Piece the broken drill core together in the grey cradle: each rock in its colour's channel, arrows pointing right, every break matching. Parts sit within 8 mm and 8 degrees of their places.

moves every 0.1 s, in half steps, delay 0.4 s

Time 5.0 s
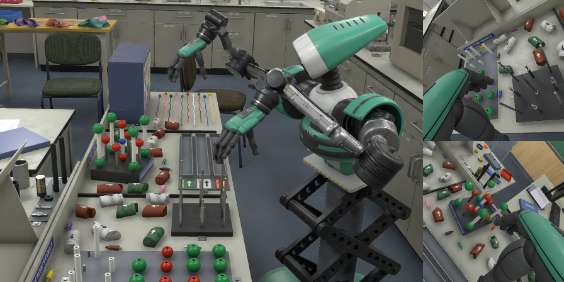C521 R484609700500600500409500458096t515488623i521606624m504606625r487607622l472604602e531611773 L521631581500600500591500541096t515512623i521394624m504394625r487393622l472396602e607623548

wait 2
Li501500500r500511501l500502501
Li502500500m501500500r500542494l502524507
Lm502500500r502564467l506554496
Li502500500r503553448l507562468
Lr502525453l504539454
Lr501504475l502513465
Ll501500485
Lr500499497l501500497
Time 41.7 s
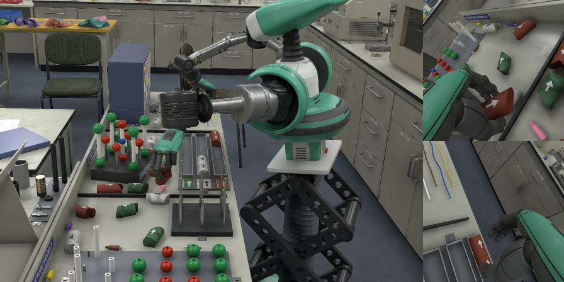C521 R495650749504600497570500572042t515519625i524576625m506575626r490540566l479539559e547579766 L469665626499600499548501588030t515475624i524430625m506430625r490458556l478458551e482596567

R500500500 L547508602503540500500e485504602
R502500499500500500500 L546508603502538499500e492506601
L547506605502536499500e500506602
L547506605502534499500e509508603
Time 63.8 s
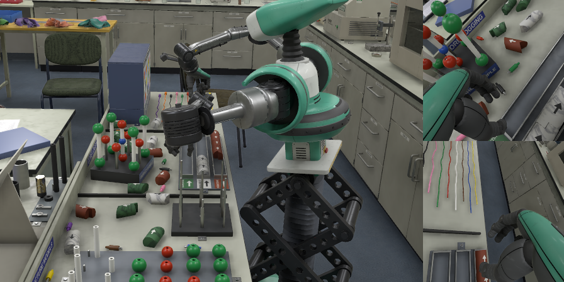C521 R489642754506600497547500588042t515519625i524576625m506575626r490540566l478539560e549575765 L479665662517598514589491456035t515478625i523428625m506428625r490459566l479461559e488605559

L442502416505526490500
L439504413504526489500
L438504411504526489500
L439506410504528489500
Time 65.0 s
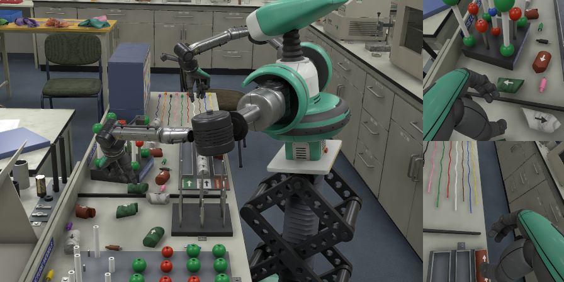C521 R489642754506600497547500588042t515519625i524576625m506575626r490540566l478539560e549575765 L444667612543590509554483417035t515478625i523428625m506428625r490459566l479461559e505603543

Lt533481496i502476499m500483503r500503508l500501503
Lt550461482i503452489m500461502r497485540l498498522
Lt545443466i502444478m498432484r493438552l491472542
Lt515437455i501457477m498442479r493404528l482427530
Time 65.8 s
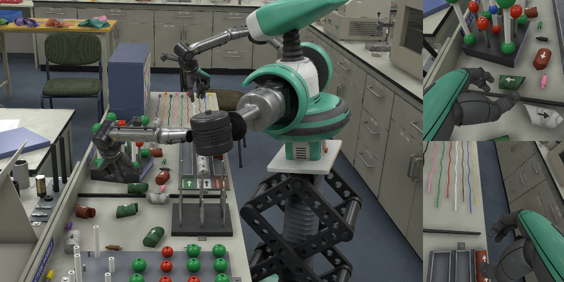C521 R489642754506600497547500588042t515519625i524576625m506575626r490540566l478539560e549575765 L443667611543590509553483417042t556454617i526394622m507401629r489458592l477462572e504603543

Lt490512515i502517514m500586507r504564520l504531514
Lt481518517i503519513m501601464r507599488l512569499
Lt477516512i502519511m501571438r507587448l515575469
Lt482510505i500514507l509549454
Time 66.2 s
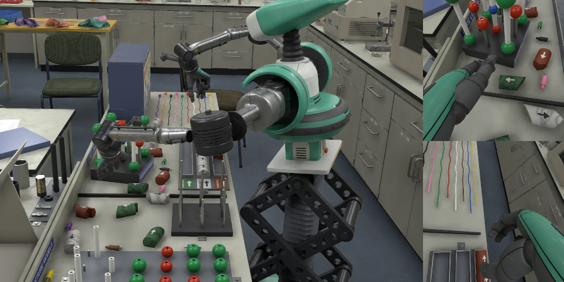C521 R489642754506600497547500588042t515519625i524576625m506575626r490540566l478539560e549575765 L443667611543590509553483417027t561399575i527361602m505353609r483357600l461382591e504603543

Lt490505501l505513462
Lt497502500l504500487
Lt500503500i500502501r500499495l502499495
L499512498l501499497
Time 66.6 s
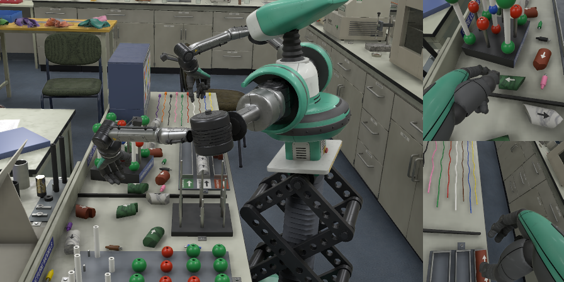C521 R489642754506600497547500588042t515519625i524576625m506575626r490540566l478539560e549575765 L443667611543590509553483417000t542415593i529381617m505459586r489456595l473450593e504603543

L499528498
L500540500l500500499
L500544500498500501500
L500542500t499500500
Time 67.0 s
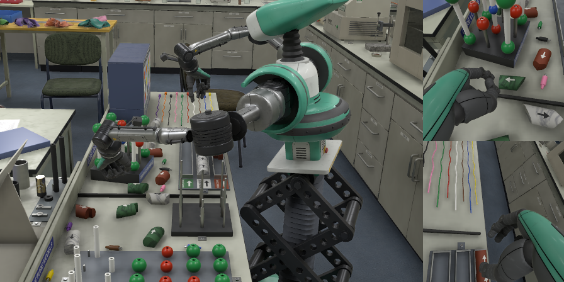C521 R489642754506600497547500588042t515519625i524576625m506575626r490540566l478539560e549575765 L443667611543590509553483417000t533419594i529389621m506460564r491464562l478463557e504603543

L500538500e488500508
L500528500e494500505
L500518500e497500503
L505510503
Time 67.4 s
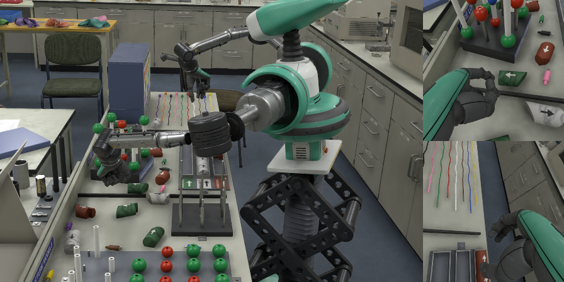C521 R489642754506600497547500588042t515519625i524576625m506575626r490540566l478539560e549575765 L443673611543590509553483417000t533422594i529390622m505460564r491463559l478462554e503605544

L511504507
L519498513
L527498519
L532498525
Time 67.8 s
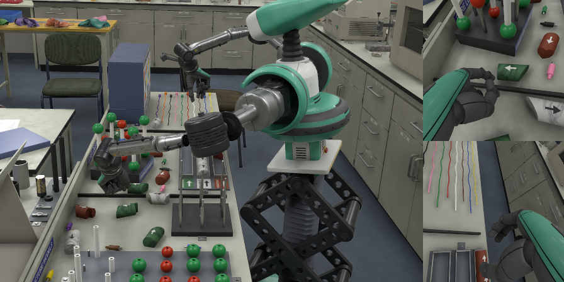C521 R489642754506600497547500588042t515519625i524576625m506575626r490540566l478539560e549575765 L443680611543590508553483417000t532422594i529391622m506460564r491463559l478463555e502605545

L534500524
L528500521
L521500516i501499499
L512492508
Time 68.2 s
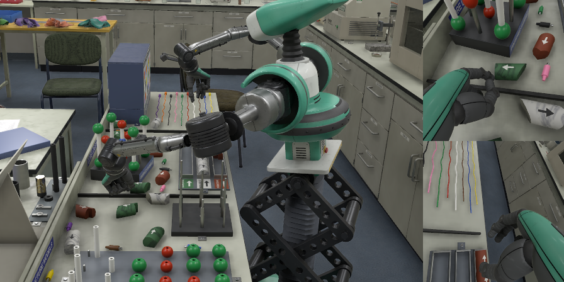C521 R489642754506600497547500588042t515519625i524576625m506575626r490540566l478539560e549575765 L446681613543590508553483417000t532422594i528390622m505460564r491463559l478463555e503605544

L503480500
L497464500
L497450500
L501444502i499501501
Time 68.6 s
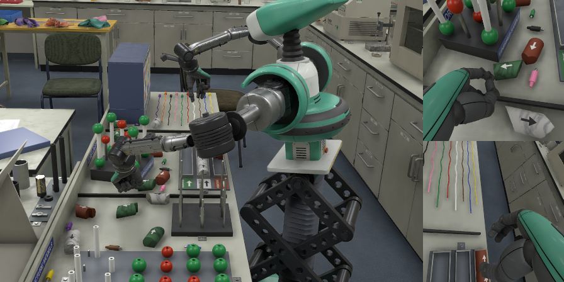C521 R489642754506600497547500588042t515519625i524576625m506575626r490540566l478539560e549575765 L452681617542590508553483417000t532422594i529391622m505460564r491463559l478463555e505605543

L504448502
L503464503
hold
hold
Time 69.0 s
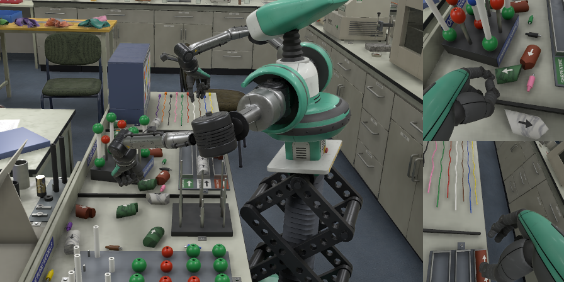C521 R489642754506600497547500588042t515519625i524576625m506575626r490540566l478539560e549575765 L452676617542590508553483417000t532422594i529390621m505460564r491463559l478463555e506604542

hold
hold
hold
Lt500503504m500500502
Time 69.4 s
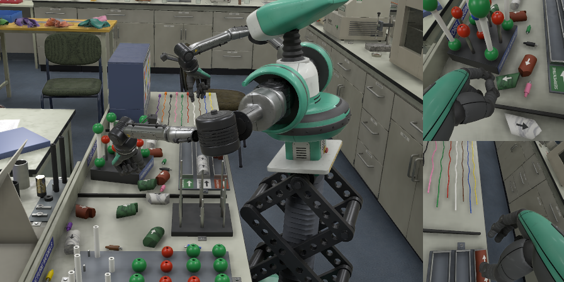C521 R489642754506600497547500588042t515519625i524576625m506575626r490540566l478539560e549575765 L453667618542590508553483417000t532422594i528390622m505460564r491463559l478463555e508603541

Lt499521520i498501501m500503514r499499500
Lt493549531i497502502m500484546r500499503l500500501
Lt487574526i496503502m500456557r500499503l501500502
Lt487567512i497503502m501435544r500498506l501499504
Lt488548499m501446518
hold
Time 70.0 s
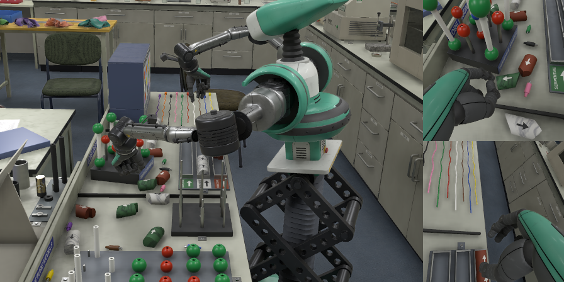C521 R489642754506600497547500588042t515519625i524576625m506575626r490540566l478539560e549575765 L453667618542590508553483417000t532426600i528391622m505461567r490463559l478463555e508603541

Lm500489499
Lr500499501l500499501
hold
Rt500499500m500501500
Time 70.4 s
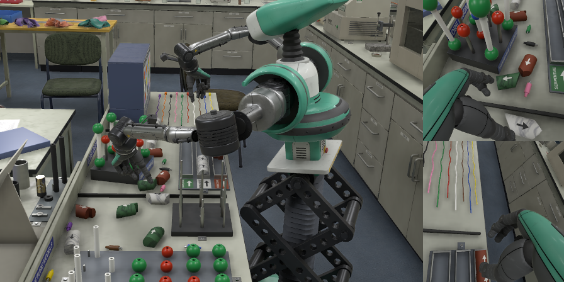C521 R489642754506600497547500588042t515519625i524576625m506575626r490540566l478539560e549575765 L453667618542590508553483417088t519502626i524394624m506405626r490461564l479462558e508603541

R509506489501500502500t500495500i500504500m500504500
R522514473501500504500
R535524457502500506500
R542528448504500507500 L502498499
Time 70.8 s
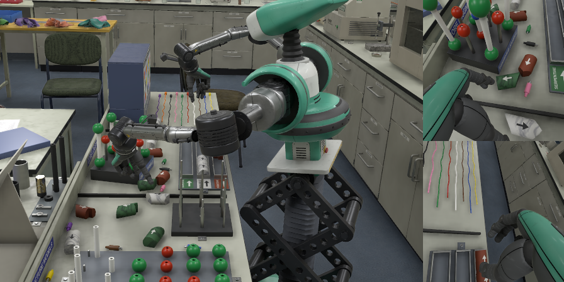C521 R489642754506600497547500588042t515519625i524576625m506575626r490540566l478539560e549575765 L453667618542590508553483417096t515512623i524396625m506394625r490460566l479461559e508603541

R539526451502500506500
R530520461501500504500
R519512479
R508506491
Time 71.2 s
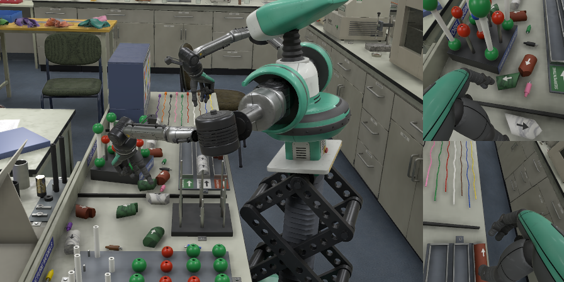C521 R494646748503600499547500588050t515514625i524579625m506579626r490540566l478539560e550576766 L453667618542590508553483417096t515512623i524396625m506394625r490460566l479461560e508603541

R502500499500500500500
hold
hold
B500501504
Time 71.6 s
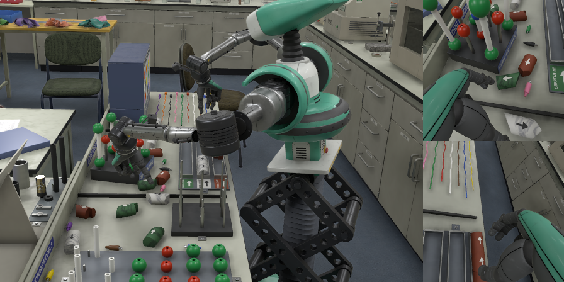C521 R499649741500600500547500588051t515514625i524579625m506579626r490540566l478539560e550577766 L453667617542590508553483417096t515512623i524396625m506394625r490460566l479461560e508603541

B499502512
R502500499 B497503523
B495505535
B494507546
B493509555
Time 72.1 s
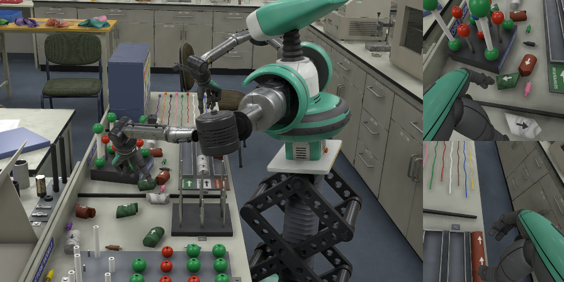C521 R499649741500600500546500589051t515514625i524579625m506579626r490540566l478539560e549577766 L453667617542590508553483417096t515512623i524396625m506394625r490460566l479461560e508603541

B492510564
B491511571
B490511577
B490512580
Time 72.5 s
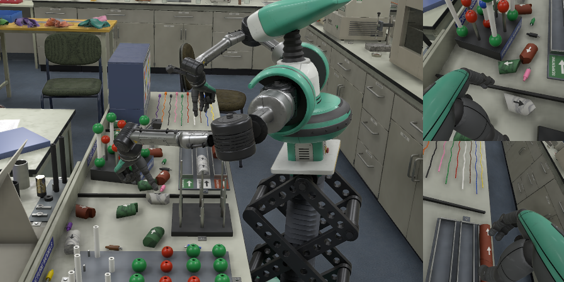C521 R492649731500600500538500592051t515514625i524579625m506579626r490540566l478539560e540577761 L457667604542590512560483422096t515512623i524396625m506394625r490460566l479461560e519603533

B489512583
B489512584
L500500500 B489512583
B490512580
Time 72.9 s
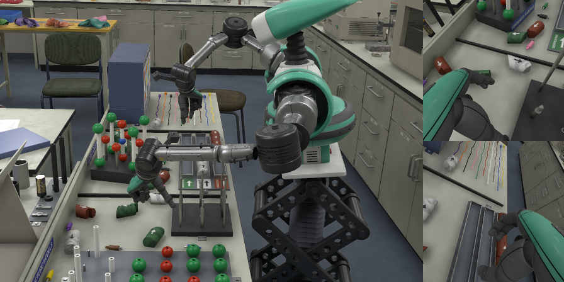C521 R481650710500600500522500598051t515514625i524579625m506579626r490540566l478539560e521577746 L468667579539590519573483433096t515512623i524396625m506394625r490460566l479461560e546603518

B491512576
B491511570
B492509563
B493508554
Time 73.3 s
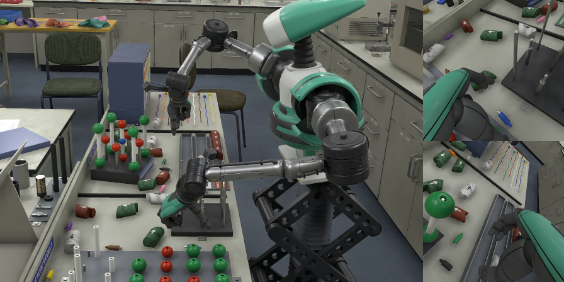C521 R472649676500600500496500600051t515514625i524579625m506579626r490540566l478539560e503577724 L494667546532590529588483455096t515512623i524396625m506394625r490460566l479461560e580603508

B495507544
B496505533
B497503522
B499502511
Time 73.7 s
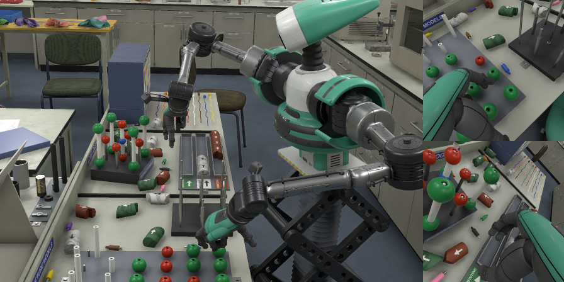C521 R471649649500600500475500597051t515514625i524579625m506579626r490540566l478539560e492577702 L519667526526590535595483474096t515512623i524396625m506394625r490460566l479461560e611603507

hold
hold
hold
hold
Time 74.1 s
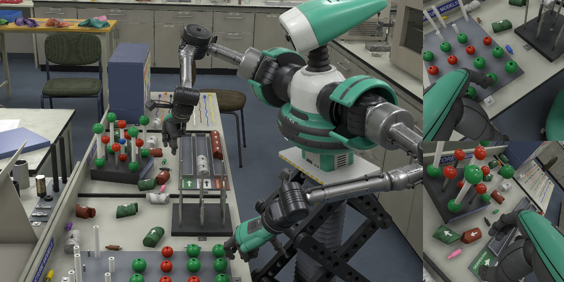C521 R473649635500600500466500594051t515514625i524579625m506579626r490540566l478539560e488577690 L533667518522590537597483483096t515512623i524396625m506394625r490460566l479461560e627603508

hold
R487518503500506500500 L473494515497502503500t500496501i500505500m500505500
R470538507500510500500 L444488530495504504500t500491501i500510500m500511500
R451560510500516500500 L411486547492506506500t500487501i500511500m500513500
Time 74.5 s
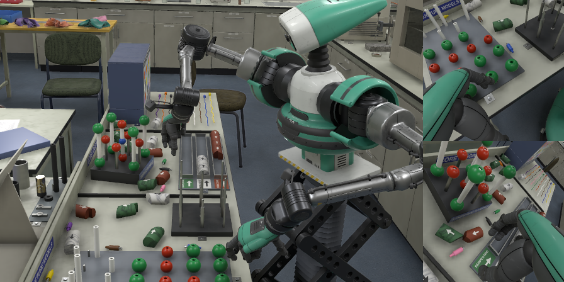C521 R473649635500600500465500594051t515514625i524579625m506579626r490540566l478539560e487577689 L534667518522590537597483484096t515512623i524396625m506394625r490460566l479461560e627603508

R441568514500520500500 L393488557491506511500t500487500m500513500
R441570514500522500500 L386492563489506512500t500488500i500507499m500512500
R445562513498518501500 L387496562491506511500t500488500i500511500m500512500e401500495
R460552508498514501500 L387500562491506511500t500493500i500511500m500505500
